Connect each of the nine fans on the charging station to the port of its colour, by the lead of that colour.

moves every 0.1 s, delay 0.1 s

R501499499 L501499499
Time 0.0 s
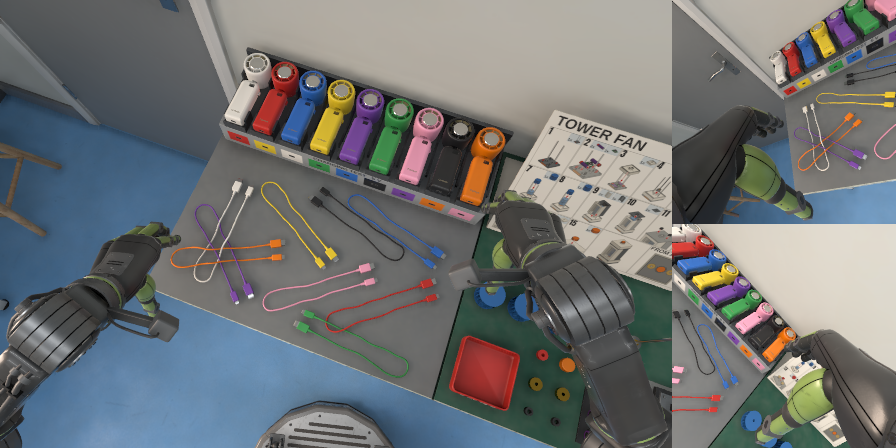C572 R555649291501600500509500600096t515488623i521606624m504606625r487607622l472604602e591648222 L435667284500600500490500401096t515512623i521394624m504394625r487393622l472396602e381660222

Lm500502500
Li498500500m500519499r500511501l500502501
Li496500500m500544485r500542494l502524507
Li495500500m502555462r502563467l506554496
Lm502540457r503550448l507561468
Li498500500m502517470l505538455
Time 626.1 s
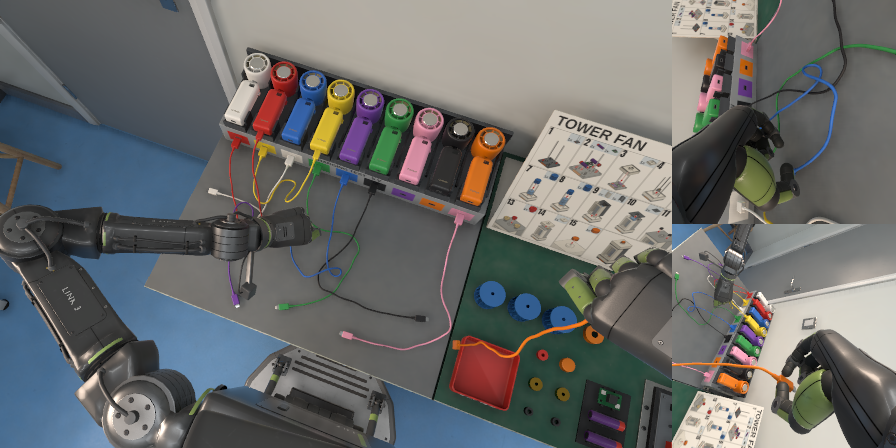C572 R564601267528585545415500553001t517535607i518558608m507545563r490543556l478542551e605618206 L479730322496591541400500492011t517472606i517434608m506457574r490459566l478461559e385661296

hold
hold
hold
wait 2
L500500499
hold
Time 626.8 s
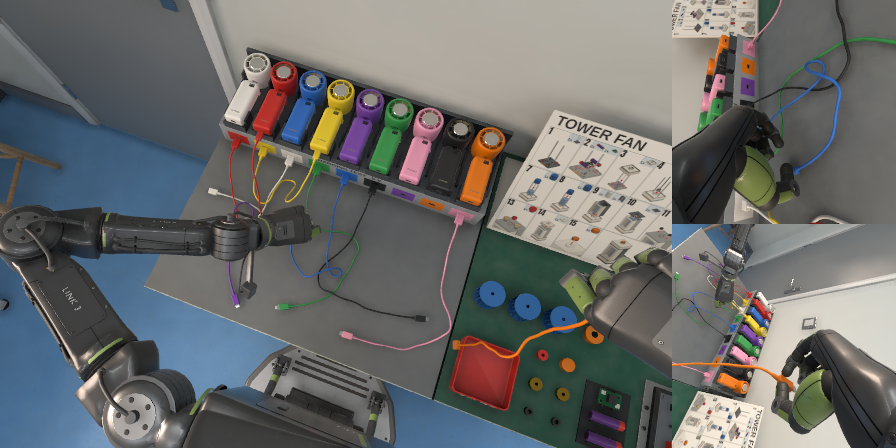C572 R564601267528585545415500553001t517535607i518558608m507545563r490543556l478542551e605618206 L479730323496591542400500492011t517472606i517434608m506457574r490459566l478461559e385662296

L500499499
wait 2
L499500503506504500500t500495500i500505500
L497500506512508500500
L496501509516510499500i501505500
L496502511519512499500i501505500
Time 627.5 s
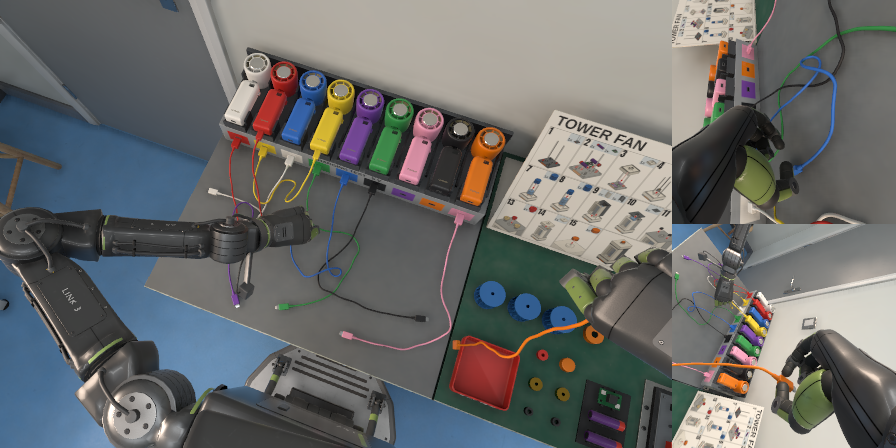C572 R564601267528585545415500553001t517535607i518558608m507545563r490543556l478542551e605618206 L479729325500585553400501500005t517468606i518438608m506457574r490459566l478461559e382664294

L496502510517511500500t500499500i501505500
L497501507513508500500t500498500i500505500
L499500503507504500500t500497500i500505500
L499499501t500497500i500505499
Lt500497500
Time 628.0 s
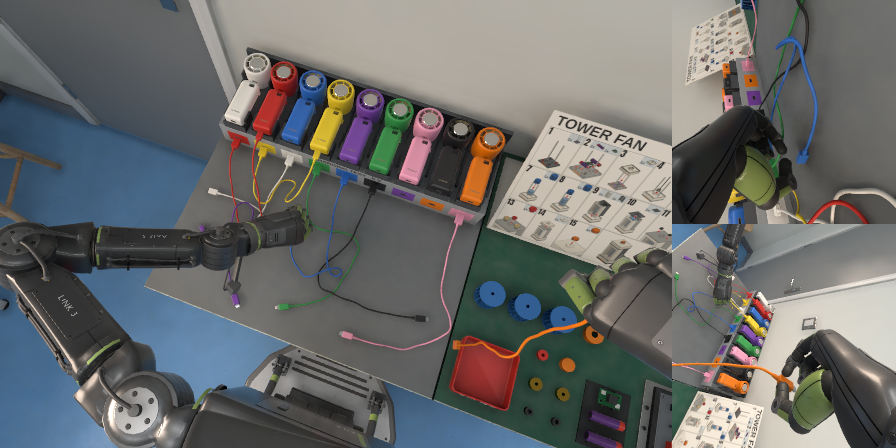C572 R564601267528585545415500553001t517535607i518558608m507545563r490543556l478542551e605618206 L478730329510571570401500514000t517464606i519446608m506457574r490459566l478461559e379667291

Lt500497500
Lt500497500
Lt500496500i500501500
L501499500t500496500
Lt500499499
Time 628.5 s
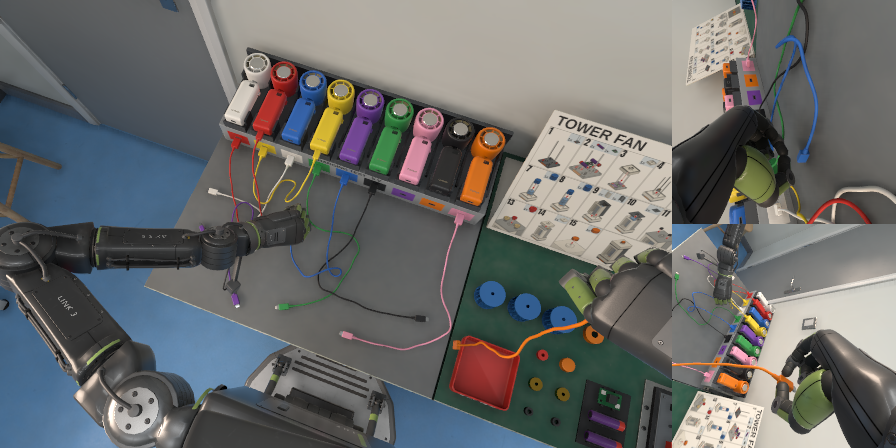C572 R564601267528585545415500553001t517535607i518558608m507545563r490543556l478542551e605618206 L478730330510571570401500514000t517460607i519448608m506457574r490459566l478461559e379667291

Lt501498498i501503498m500500498r500500498l501500499
L500499500m500500497r500500497l501500497
Lm500500497r500500497
Lt500498499m500500497r500500497l500500498
L500500501500500498500m500500497r500499498l500499498
L501503502499499495500r500499498
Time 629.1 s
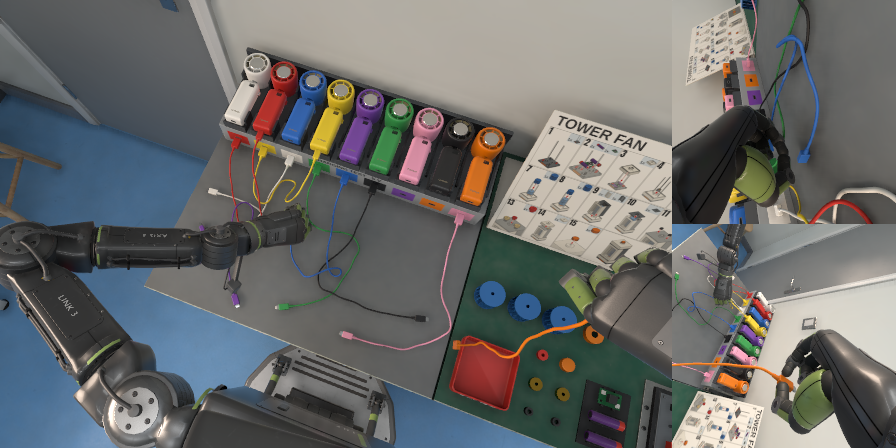C572 R564601267528585545415500553001t517535607i518558608m507545563r490543556l478542551e605618206 L478730330510571570401500514000t518460606i520448607m507457571r490460563l479461556e380667291

L502505503499498493500
L502504503500499493500
L501504502500499495500
L501504501
L501504500
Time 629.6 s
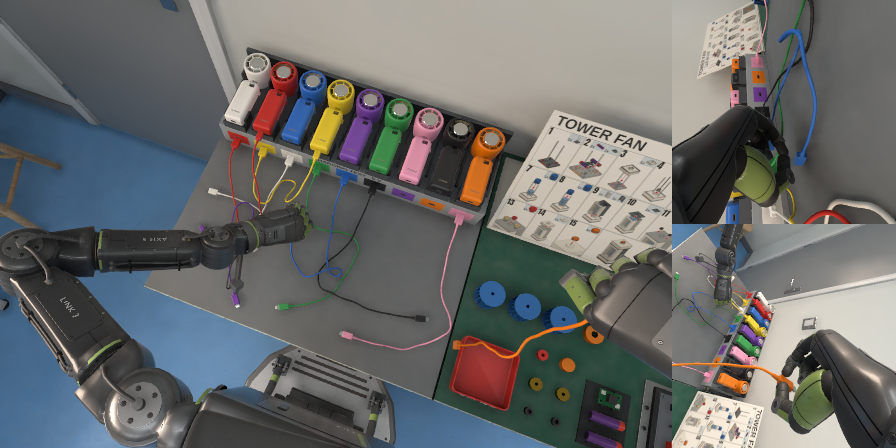C572 R564601267528585545415500553001t517535607i518558608m507545563r490543556l478542551e605618206 L479733331516570569401511512000t517460606i520448607m507457568r490459561l479460555e379671290

Lt500499499i500502499
L501500499
L503499499
L505499499
L505499499
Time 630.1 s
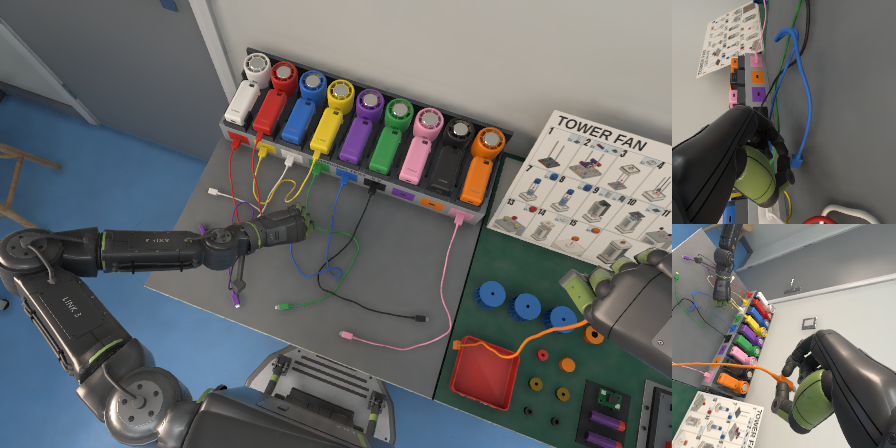C572 R564601267528585545415500553001t517535607i518558608m507545563r490543556l478542551e605618206 L480733331516570569401511512000t517460606i519449607m507457568r490459561l479460555e380672291

L505500499t501496498i501504498
L505500499t501493497i501506497m500499498r500499498l500500498
L505501499m500500497r500500497
L504502499t501494497m500500497r500499497l500499498
L502503499m500500497r500499497l500499498
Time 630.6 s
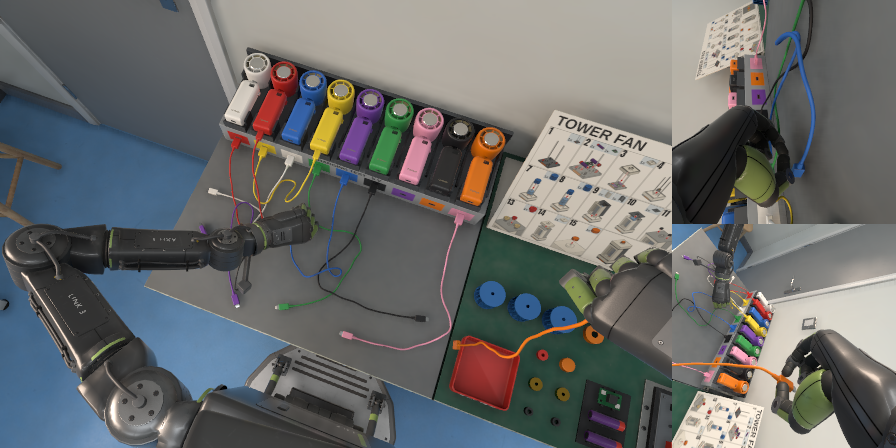C572 R564601267528585545415500553001t517535607i518558608m507545563r490543556l478542551e605618206 L483734331516570569401511512000t517460606i519449607m507456566r490458559l478460553e382673293

L500502499
L499501497m500499498l500499499
L498501492
L498501489
L498501488
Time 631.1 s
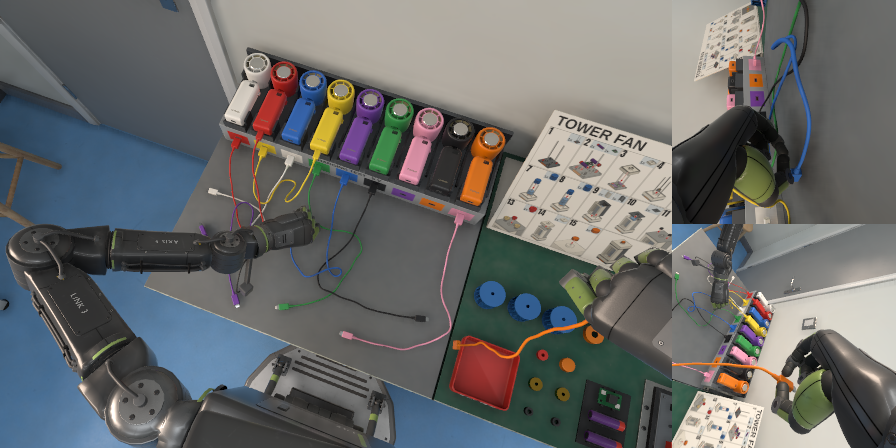C572 R564601267528585545415500553001t517535607i518558608m507545563r490543556l478542551e605618206 L483735329516570570401511512000t517460606i519449607m507455563r490457556l478458551e381674292

L498500491
L499497496
L500496498t501496498i501503498m500500501
L500495499t501503499i500496499m500502503r499500503l500501501
L499494499496500501500t500510501i498487500m500501507r500503505l501502504
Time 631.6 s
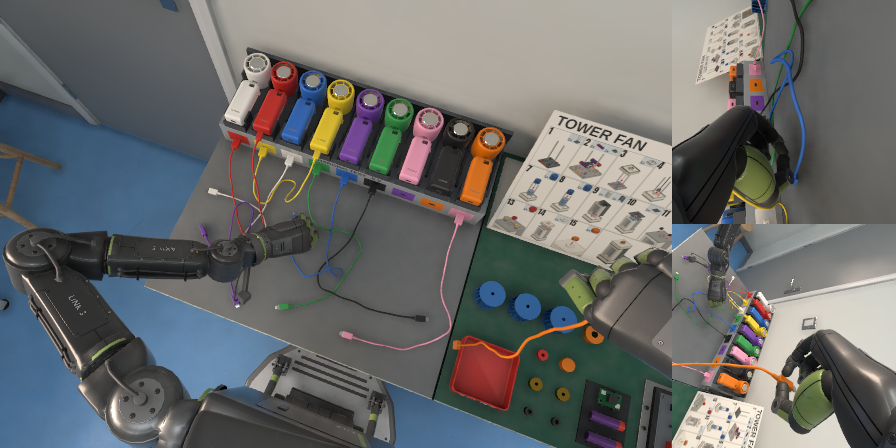C572 R564601267528585545415500553001t517535607i518558608m507545563r490543556l478542551e605618206 L482734326516570569401511512000t517460606i520449607m507455564r490457556l478458551e380674291

L498494498491500504500t500512501i498485501r500502505l501502505e502481506
L496493496486501506500m500500506
L495492494482501508500i499496501m499500505r500500502
L495492494481501508500t500501500r500500502l500500502
L496494495483501507500m500500502r500500502
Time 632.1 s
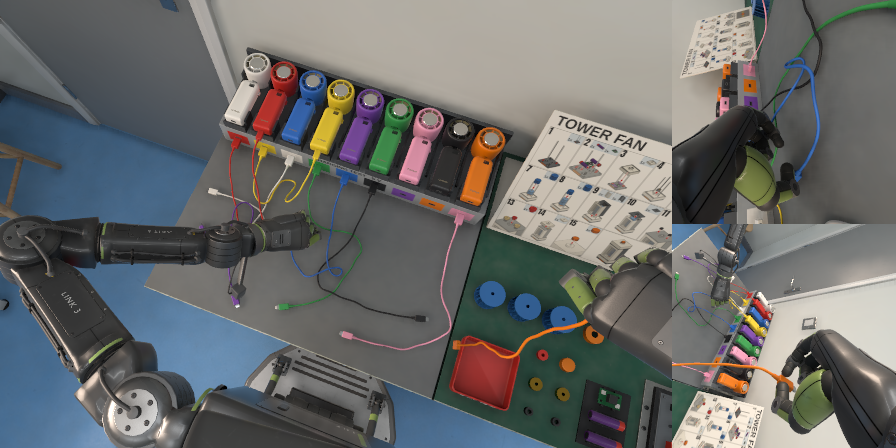C572 R564601267528585545415500553001t517535607i518558608m507545563r490543556l478542551e605618206 L480732324510583554401504511011t517472607i518434608m506457572r490459562l479460556e382664294

L497495496487500505500r500500502l500500502e505486504
L498497497493500503500r500500502
Lr500500502l500500501
hold
L500499499
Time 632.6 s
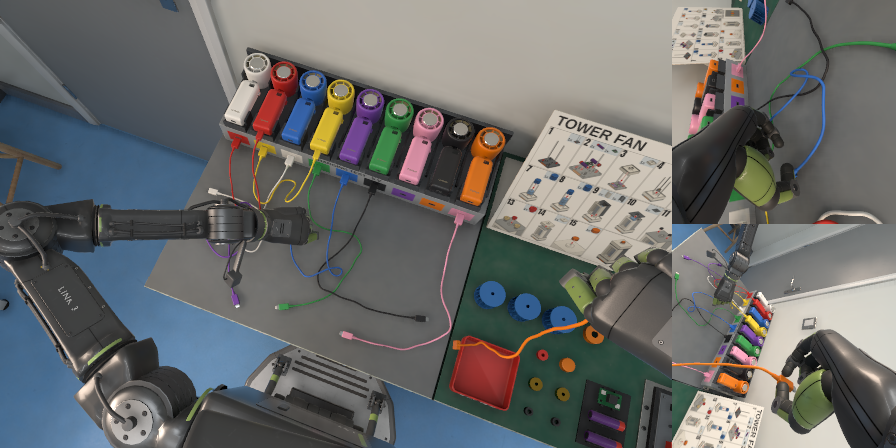C572 R564601267528585545415500553001t517535607i518558608m507545563r490543556l478542551e605618206 L479730322503593538401498512011t517472607i517434608m506457574r490460566l478461559e385657296

Ll501501501
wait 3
R499500501500501500500
R498500504
R496501507500502500500
R494502510500504500500
R491504515500506500500
